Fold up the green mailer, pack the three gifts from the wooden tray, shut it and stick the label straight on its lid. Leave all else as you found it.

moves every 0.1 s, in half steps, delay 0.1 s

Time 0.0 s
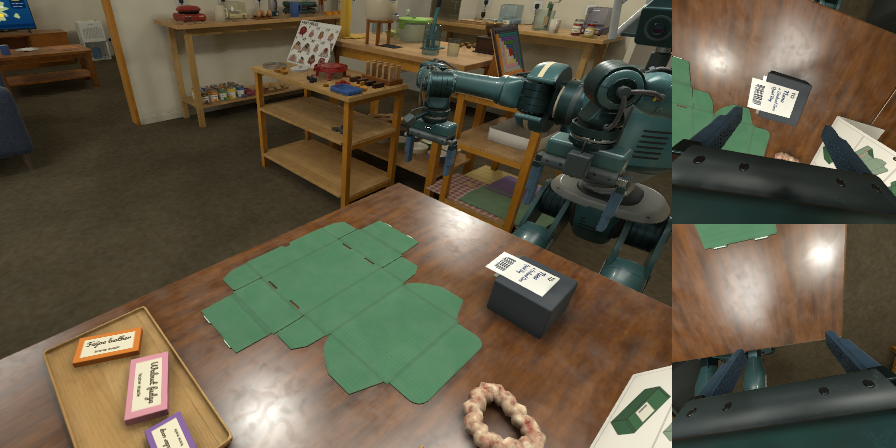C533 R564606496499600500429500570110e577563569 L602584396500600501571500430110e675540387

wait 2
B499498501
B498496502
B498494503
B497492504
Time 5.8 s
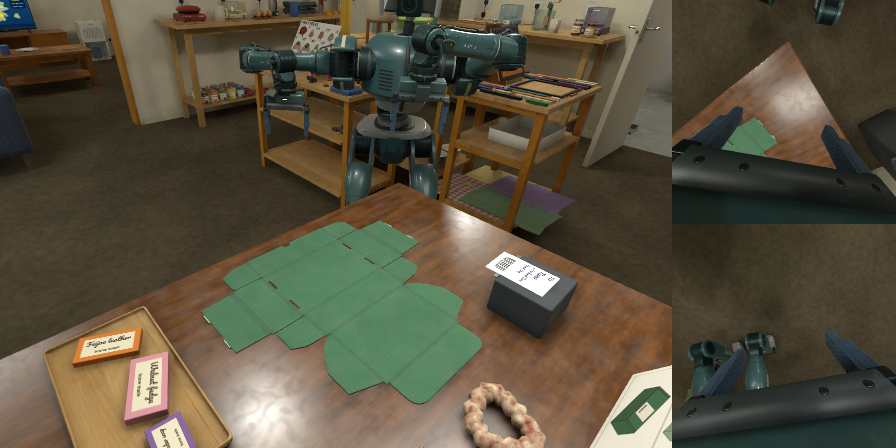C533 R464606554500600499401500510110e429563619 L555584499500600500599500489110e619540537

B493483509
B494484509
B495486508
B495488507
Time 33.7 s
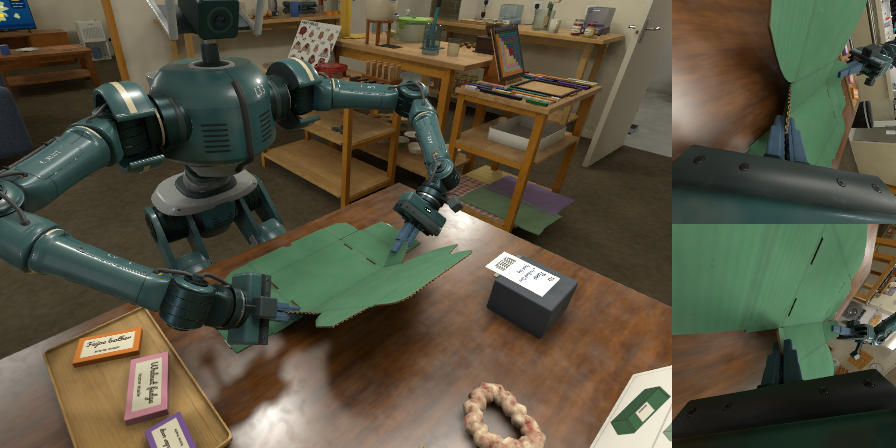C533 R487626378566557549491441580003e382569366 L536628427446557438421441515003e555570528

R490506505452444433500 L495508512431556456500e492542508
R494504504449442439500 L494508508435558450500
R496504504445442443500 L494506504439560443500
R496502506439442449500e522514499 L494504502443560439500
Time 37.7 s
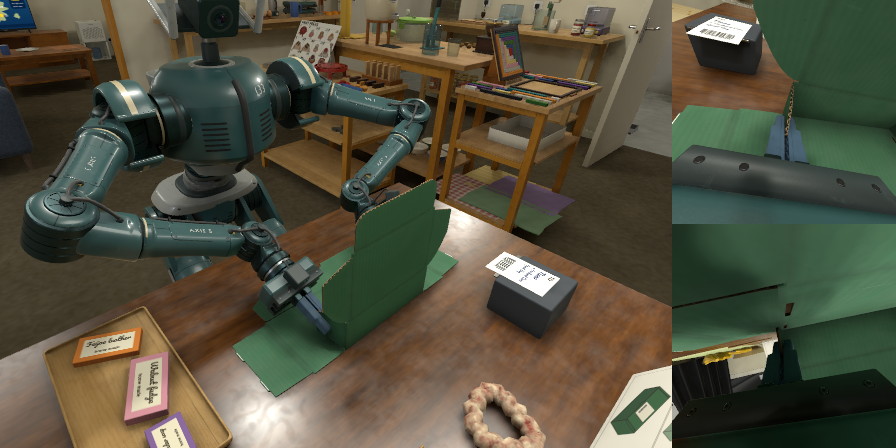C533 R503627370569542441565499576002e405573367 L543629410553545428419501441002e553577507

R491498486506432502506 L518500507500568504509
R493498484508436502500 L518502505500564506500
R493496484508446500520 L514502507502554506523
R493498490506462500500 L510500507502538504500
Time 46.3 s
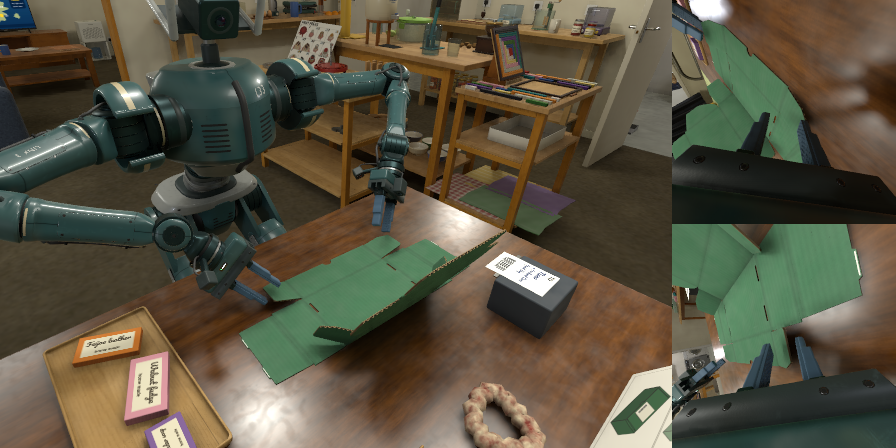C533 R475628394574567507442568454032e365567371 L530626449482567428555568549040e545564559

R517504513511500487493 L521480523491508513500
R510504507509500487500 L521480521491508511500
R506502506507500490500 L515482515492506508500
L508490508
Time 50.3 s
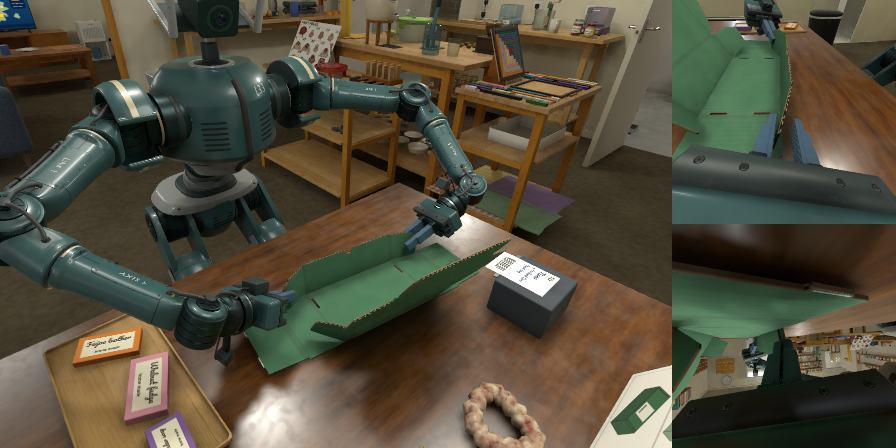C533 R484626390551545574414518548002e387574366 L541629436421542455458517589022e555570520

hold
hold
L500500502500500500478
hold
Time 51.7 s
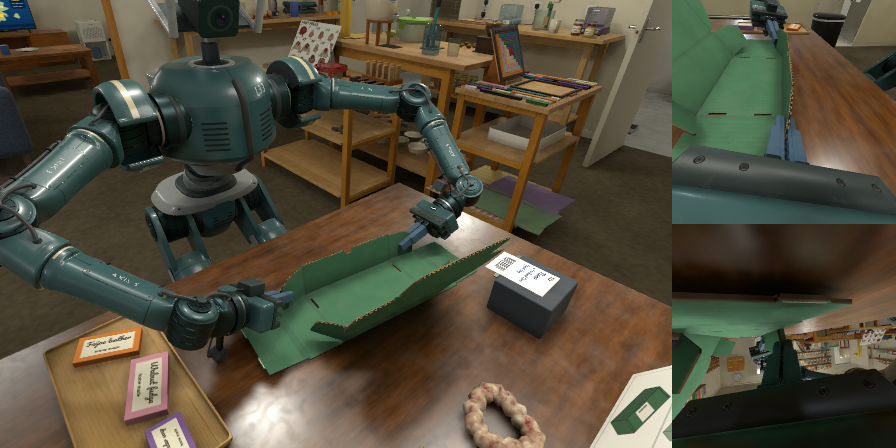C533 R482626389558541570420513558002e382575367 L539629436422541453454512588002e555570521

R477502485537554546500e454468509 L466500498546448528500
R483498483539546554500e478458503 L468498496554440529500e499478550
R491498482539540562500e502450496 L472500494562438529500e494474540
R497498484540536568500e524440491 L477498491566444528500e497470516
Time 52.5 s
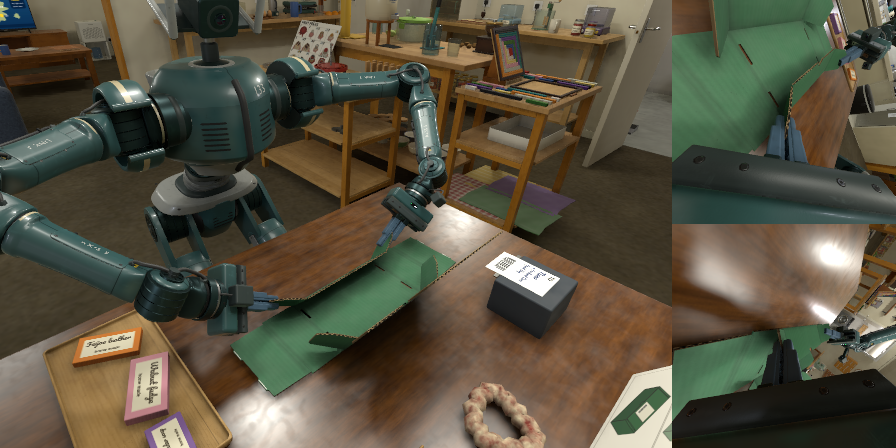C533 R477624382561560552494438578002e377559367 L529629433441561446424437512002e555558528

R516506491546506570500 L511508479564488535500
R512508493543500554500 L509514485552492533500
R508514498532498534500 L502520492535498526500
R506514504515496511500 L498516496511502511500
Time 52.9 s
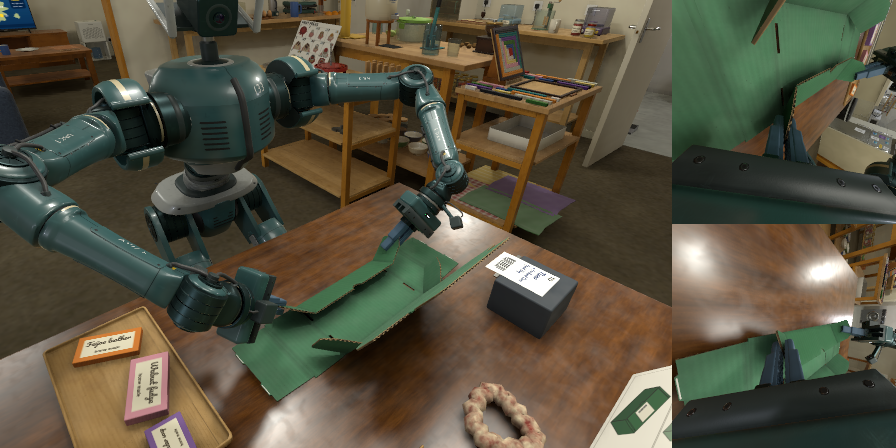C533 R480624380538565566531424558006e395557366 L531628430431565468440424473005e555558512

R499508512497492482500 L492512502480506497500
R493508516486488457500 L490508509455512486500
R489502517478482437500 L491502511435518482500
R489502513474476423500 L493500512421524480500
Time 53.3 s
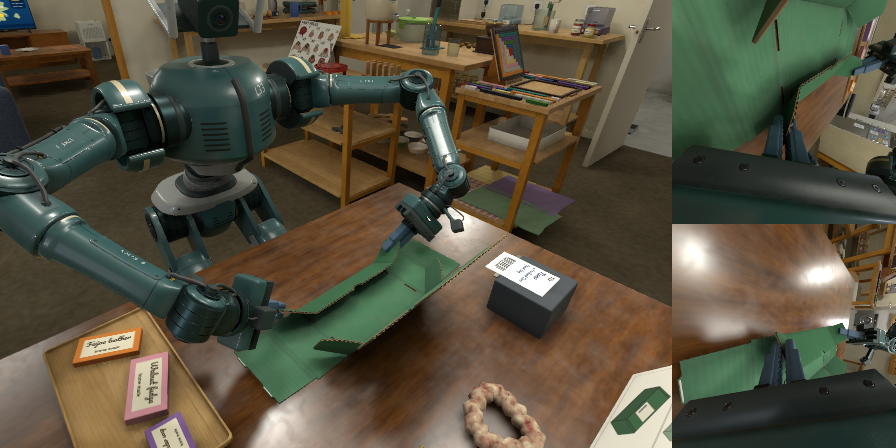C533 R480625379540564566524423560007e391560366 L531629431431564466439423481006e555561516

R490502509471470417500e438552509 L497500510417528479500e501538548
R492502504467466418500e457550510 L495500510416534473500e495548548
R494500504462464422500e468544510 L494500508418536464500
R496498506456466426510 L495502510420536458510
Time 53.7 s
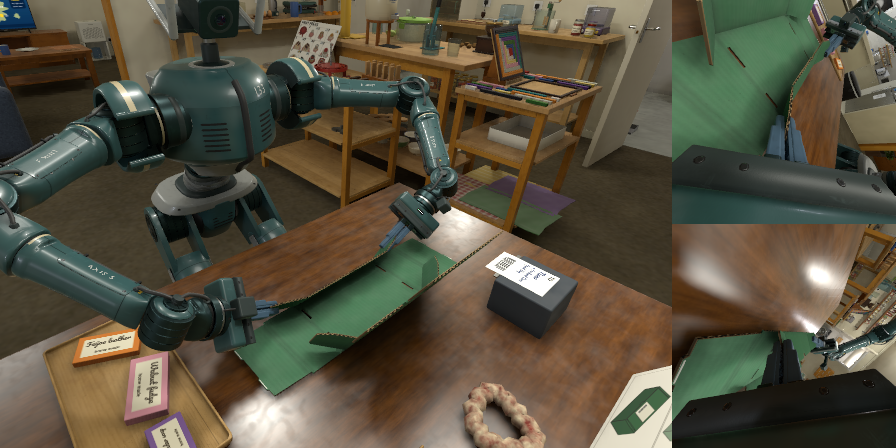C533 R476627381559549564464445576002e378569367 L530629433431549447428444541002e555569529

R494498508456474436505 L492500508430528458505
R492502506459482450506 L492500508444518461506
R494500504470490470500 L496498506466510470500
R498500504479496489510 L498498504487504479508
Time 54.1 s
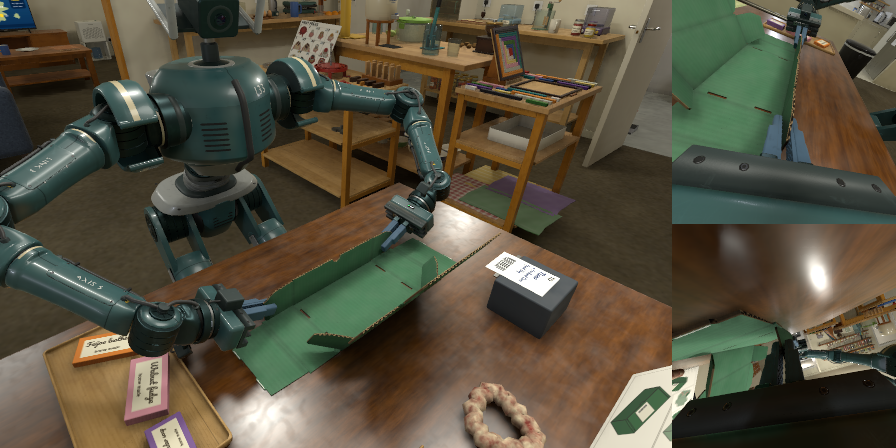C533 R475627383565542563435489575005e372575369 L528629435432541440430489571008e553577536

R502500504477500511500 L500498504509498475500
R504500508467502528500e510448491 L500498504524496467500
R504498508456504542500e529422486 L502496502538496454500e506466494
R504498506449504553500e553402487 L502496502547494443500e510424459
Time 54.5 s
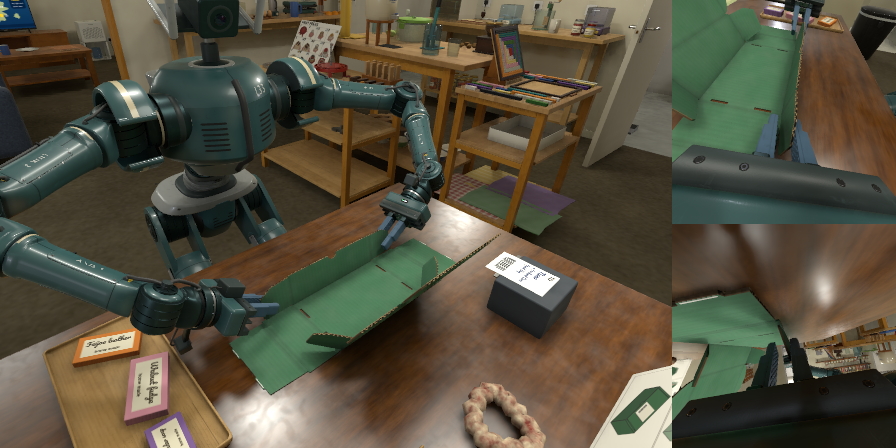C533 R475627384565552556432506573018e371571369 L528629436439551439432506573018e553572538

R504500502445506557500 L502500502551492439500e508374421
R500504498445506559497e600404496 L504500500553492439497
R500506496449506555500 L504506502551492443500
R502504496453506549493e605450510 L502504500543492452493e482446395
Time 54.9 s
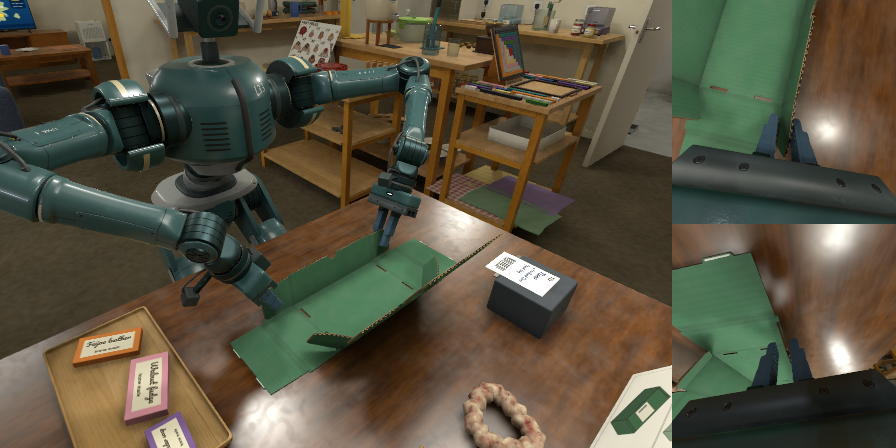C533 R476626385535591524432508573015e386550367 L528629437474591466433508574015e554552524

R502502496468506534500 L500502498528494466500
R502500498483504517493 L498500498515496481493
hold
hold
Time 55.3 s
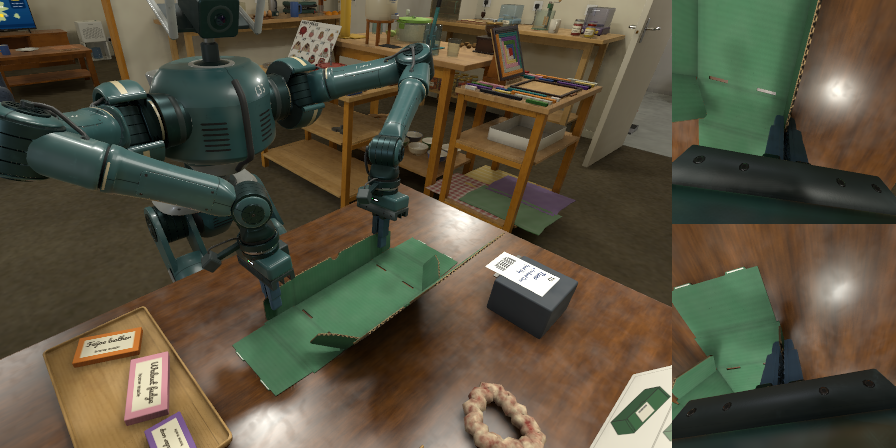C533 R477627384512599499433509573003e403543369 L529629437500599488432509573003e551543508

L500502498
hold
R498502502502500504500
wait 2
R506500498502480506500 L502502492500520498500
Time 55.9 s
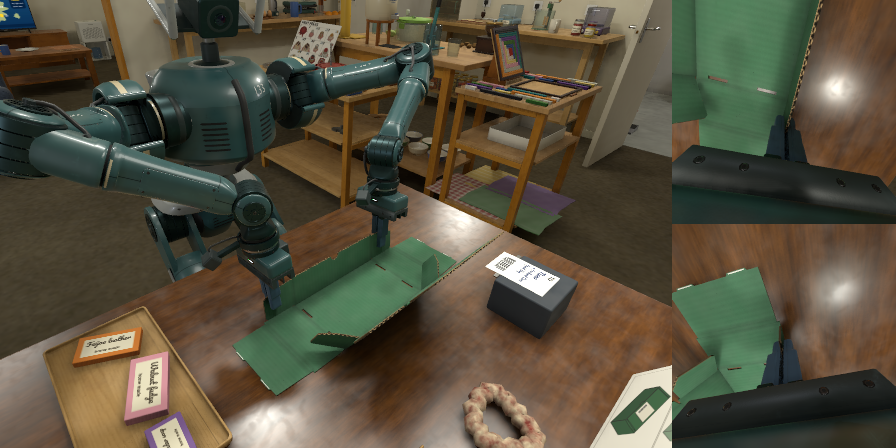C533 R477627385512599498433510573002e403542369 L529629437500599489432508573002e551543507

R512500493500456508500 L507502486502544496500
R519500489500432508500 L509500477504570494500
R525500489498412508500 L510500469504588492500
R532500492498402508500 L506500464503596490500e492508462
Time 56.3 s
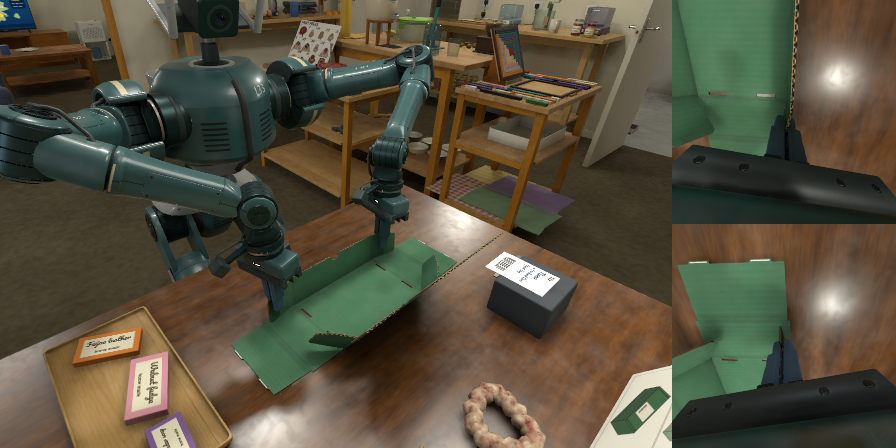C533 R479627383510600500415509552002e405544369 L530629435498600492456506589002e551545505

R532500498498400508500 L502500464503598490500e490506459
R532502504500402508500 L494500464503600490500e490508459
R533502510500400508500 L488500467501600490500e488506459
R531502516500400508500 L484500467501600490500
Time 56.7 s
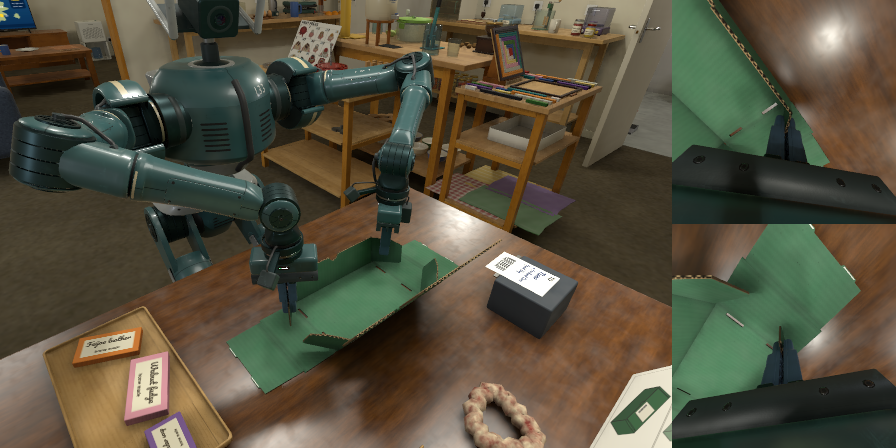C533 R485626382505600500402505483002e412547370 L531629429497600498525503597002e550547498

R525502519500406506500 L480500471499596490500
R519502517500424506500e529504508 L481502477500576492500
R511502515500452504500 L487502485498548494500
R498502504502504502500 L498502498494498498500
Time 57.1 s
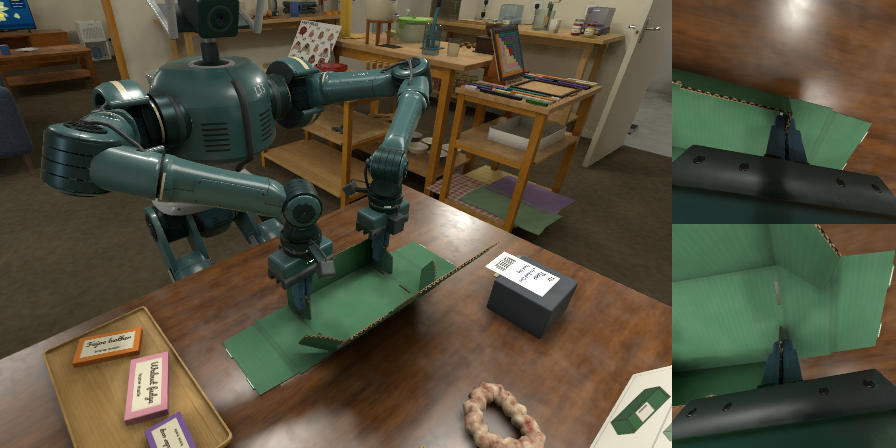C533 R490626385501600499433499426002e419549371 L527629424500600502579499561002e547549490

R488502495504550498500 L509502510492450500500
R479504489506582496500 L515502517490418503500
R475504489506592496511e470492494 L517502521488408505511e512488539
R480504493506578496500 L515502517490424505500
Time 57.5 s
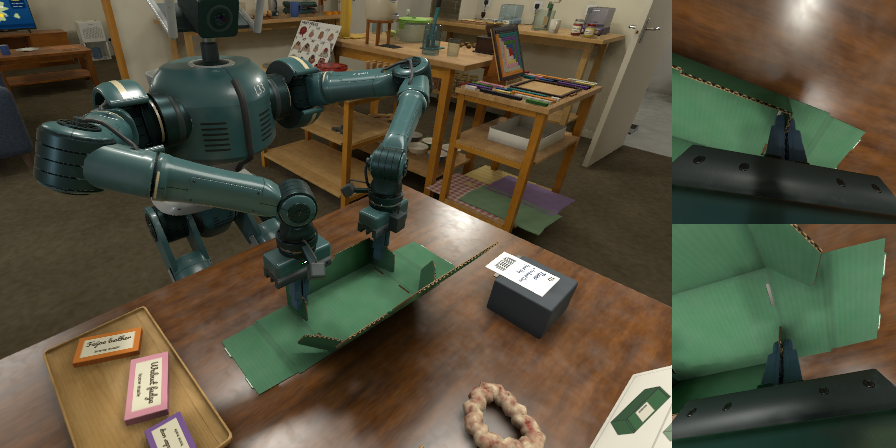C533 R488626383503600499417502445002e416549370 L529629425500600500561500579002e548548493

R486502495504558498525 L511498515492446502521
R490492497502538498500 L505490510494464500500
R494482498500522498521 L502482508496478500520
R496462498500512498500 L502462504498488500500
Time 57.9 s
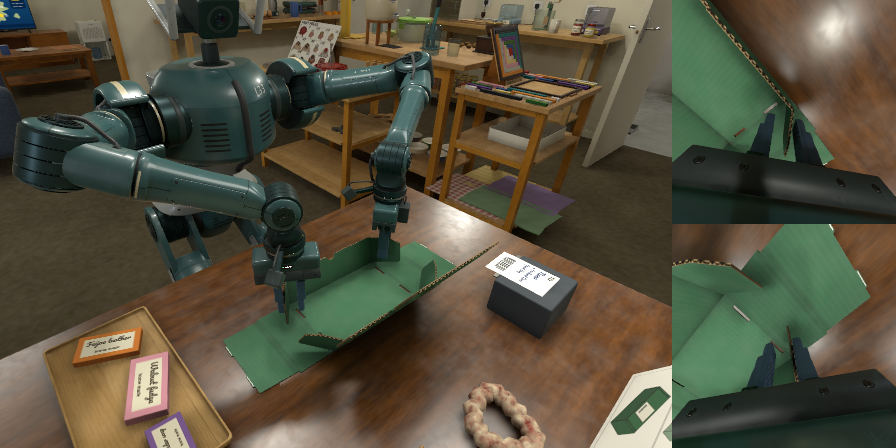C533 R485626382506600500401506486028e411547370 L531628428500600494522506597027e550546499

R498444498500508498520 L502446502500492500520
R498444492504512498500 L508444502498488504500
R499460484510522495520 L518458501497478510520
R498482472516540493500e474500495 L530480498493462516500e508500530
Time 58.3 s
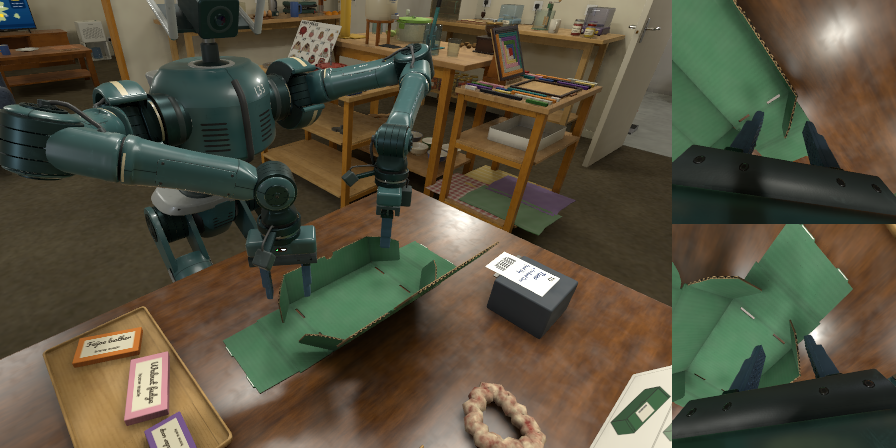C533 R484616382507600500400507495057e408543370 L531619429499600493513507599056e550543503

R498498464520552491520 L538496498491448523520e510508534
R498506460524556491500 L544506500493444526500
R498508460528558492521 L544508500496442528521
R498508460528558494500 L544508500496442530500
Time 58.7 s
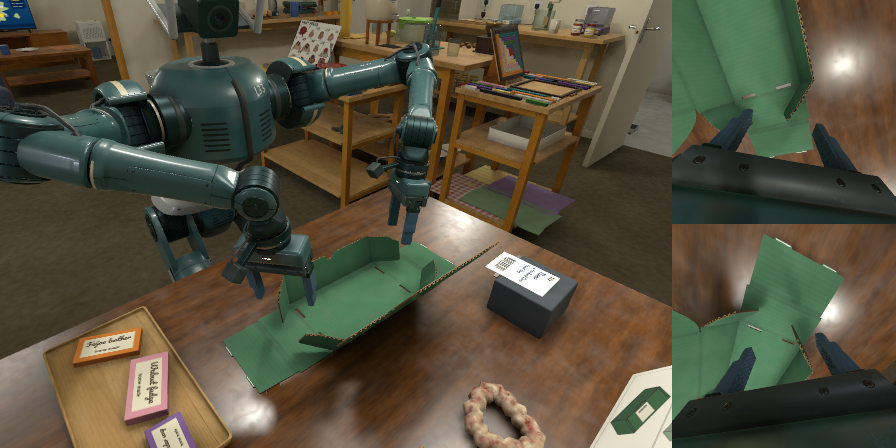C533 R484614376514599509404512525084e401545369 L537616429490599486483512598084e552544509

R496510460530556496515 L544508500498444532515
R498518468532548494500 L538516498496454532500
R501528476531536488500 L528528496490466535500
R503544490531520480500 L514546497482480535500
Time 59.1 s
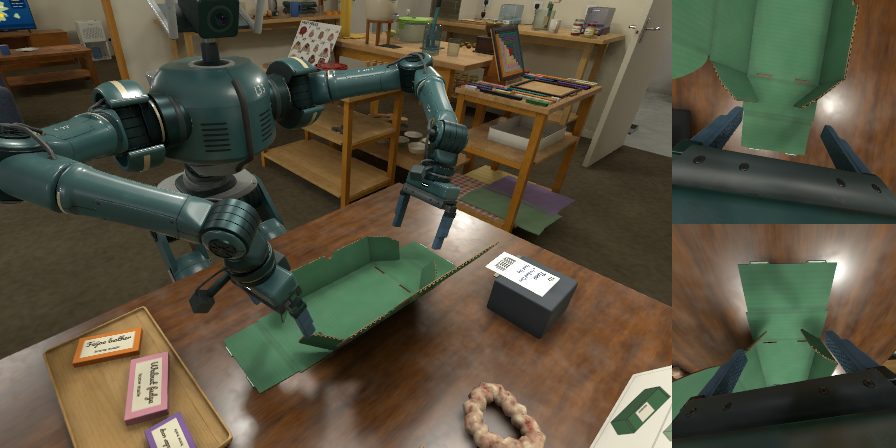C533 R483616366526593524425504566110e396551367 L547619429474594476440504580109e554551515

R504554500531508472500 L504556496476492533500
R504550502525504475500 L500550496477498525500
R502538500519502479500 L500538498483500519500
R502518502 L500520500491500511500
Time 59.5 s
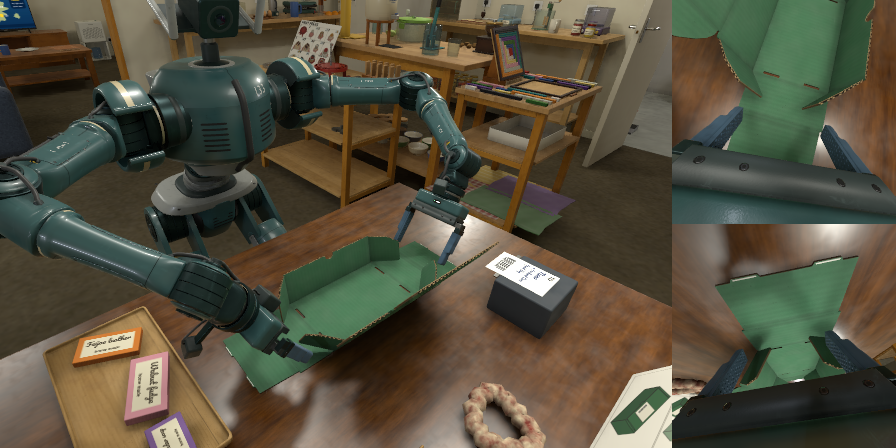C533 R484625365542582539432500573110e391563365 L549628428458582461432500573109e555563520

hold
hold
R500500500500500500500
hold
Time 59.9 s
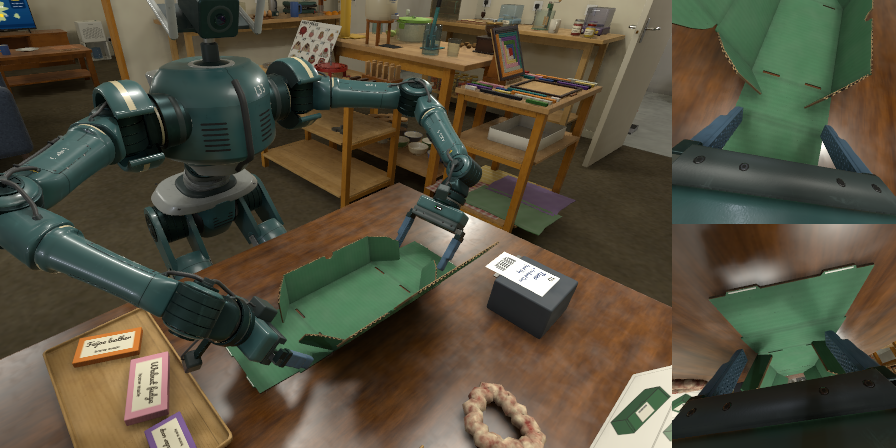C533 R484629365547577544432500574110e390566366 L549631428453577456432500573109e555566521

hold
R488500505500506500500e482490501 L493498490500506500500
R478502505500512500500 L487498485500512500500
R482500503 L487498487500510500500
R494500500500504500500 L496500496
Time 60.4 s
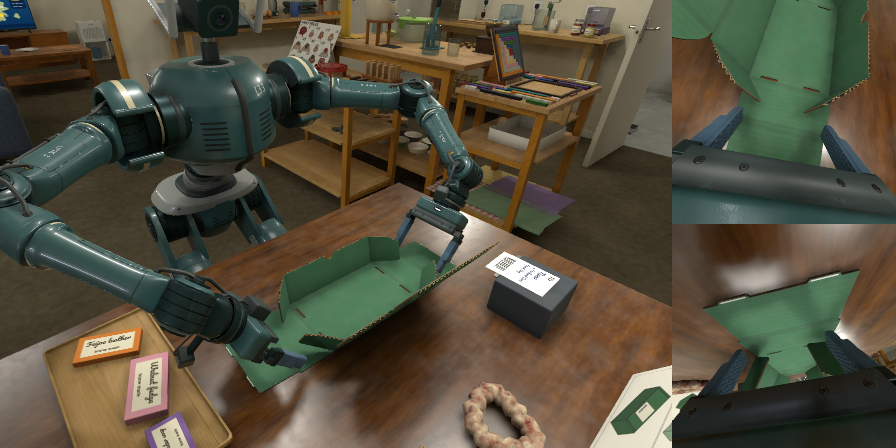C533 R481629365549577541436500577110e386565366 L547631426451577459436500577109e555566518

hold
R500500500
hold
hold
R508502508 L496502494
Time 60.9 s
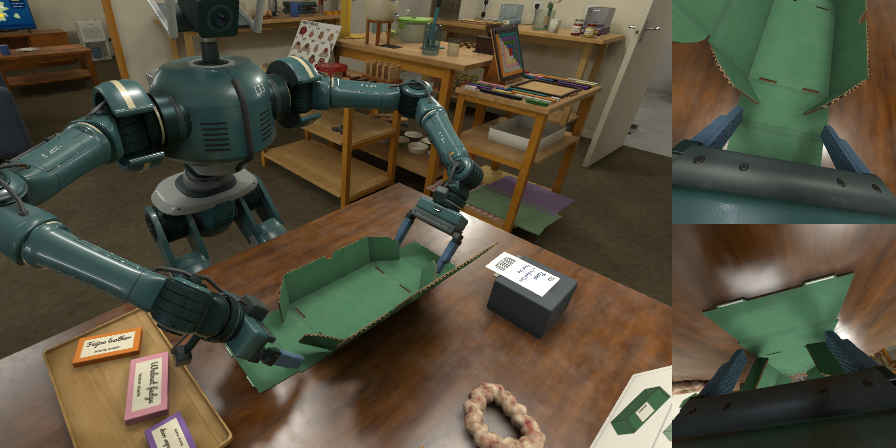C533 R481629366550577541437500578110e385565366 L547631426450577459436500577109e555567517

R519504515500500500494 L491502486500500500494
R525504521 L487504481500500498500
R525504519498500504484 L485502481502500496480
R521502517494500508500 L485500485506500494500e499484478
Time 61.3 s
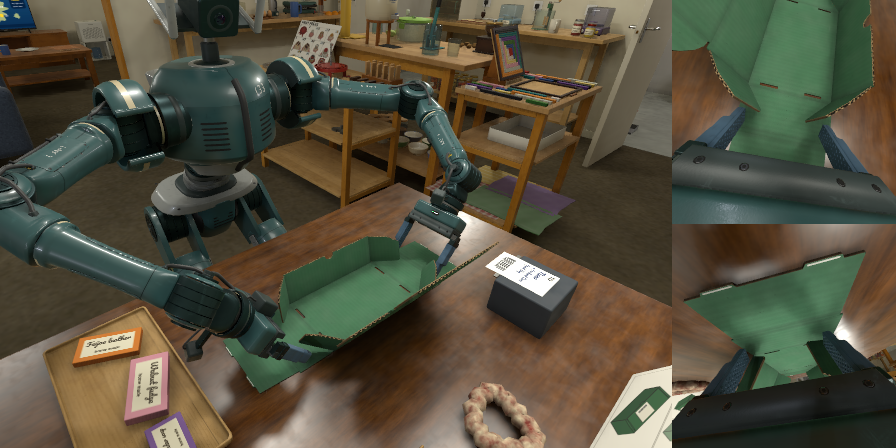C533 R485629369550577541437500578099e388565366 L545631423451577459436501577099e555567515

R515498511491500511479e516488499 L489500489507500490480e497476478
R509498510489500513500e522472501 L487498489511500485500
R507498510485500517480 L483496491515500483490
R509494512483498523500 L479494489517500479486
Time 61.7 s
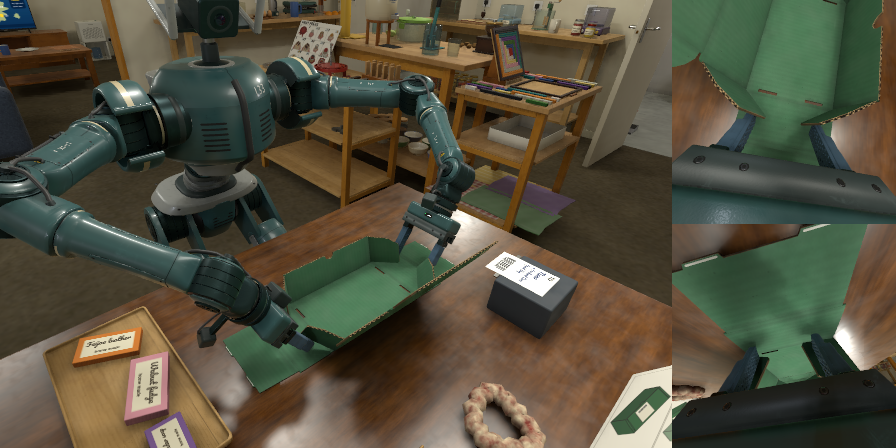C533 R488629371543583535437500578069e393562365 L542631420458584465437500577070e555563510

R509496516481498525487 L477496489519500477482
R513498519479500525500 L475496487519500477500
R517500523479500523500 L473498485519500477500
R521502523483500519500 L471504484515500479500
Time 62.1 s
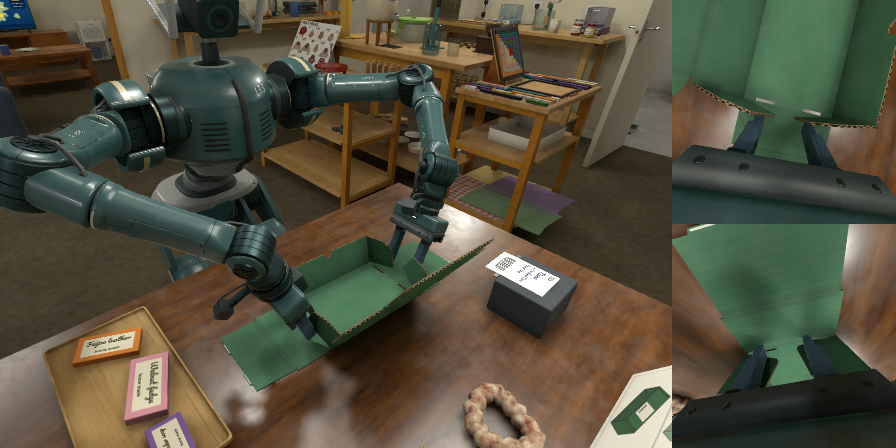C533 R490629374529593524437500577052e403553367 L539631418471592476437500577052e552554502

R523504521489500515500 L471506480511500485500
R525510521494500508500 L473510479508500492500
R527514521498500502512 L475512479502500498512
R525514519 L475514481498500502500
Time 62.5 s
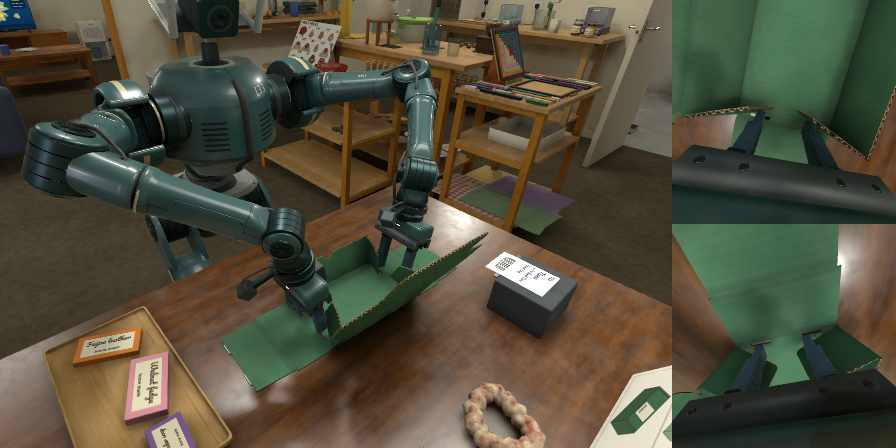C533 R494630379518597515437500578052e414549370 L533632414482597485437500577052e548550492

R521512517504500496524 L477512483496500504523
R517508513 L483510487496500504500
R513504511504500496521 L487506489496500504521
R511502509 L489502491
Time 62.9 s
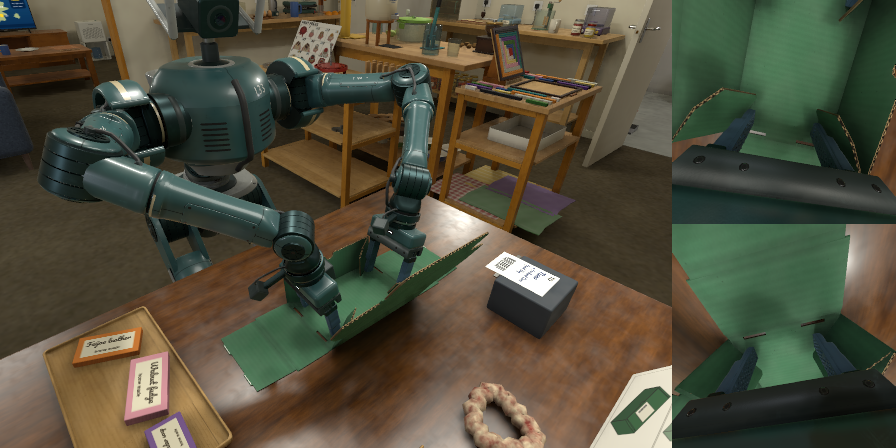C533 R499632383520597517437500578083e418551371 L528634411480596483437501577082e547552489

R508502506502500498519 L492500492500500502519
R506500504 L494500494
R504500504
L498498498
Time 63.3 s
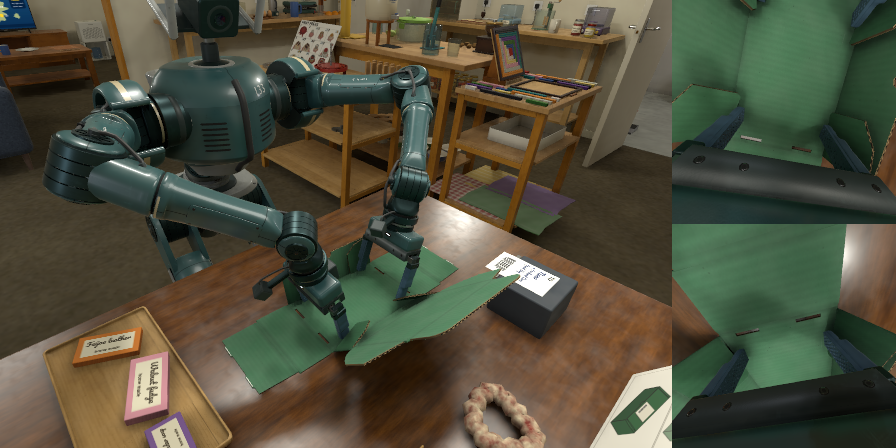C533 R501632384521596518437499578106e419552371 L527634410479596483437500577106e547553488

R502500500500500500490 L500498500498500500490
R498500498498500500490 L502500500500500500490
R496498496498500500490 L504500504500500498490
R494500494498500500490 L504500506502500498490
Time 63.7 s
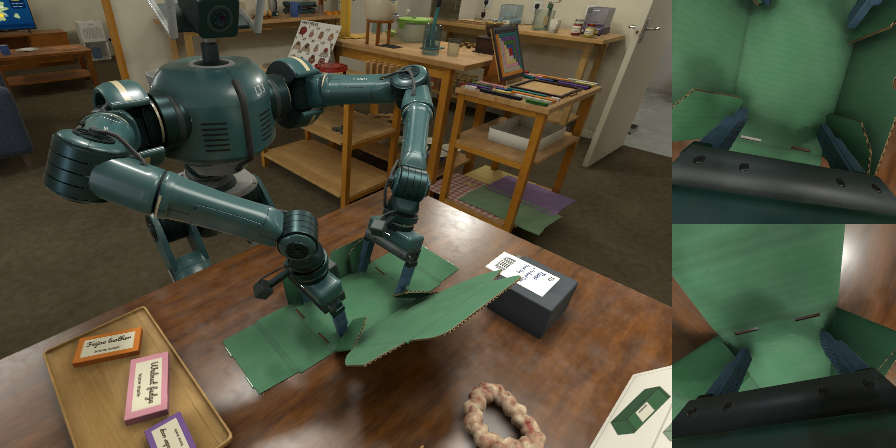C533 R501632384521596517437500578096e419552371 L527634409479596483436500577095e547552488

R494500494498500502490 L506500506502500498490
R490498493498500504490 L510498507504500496490
R483496487494500508490 L519496513506500494490
R475494479493498510476e500480504 L525494519507500490490
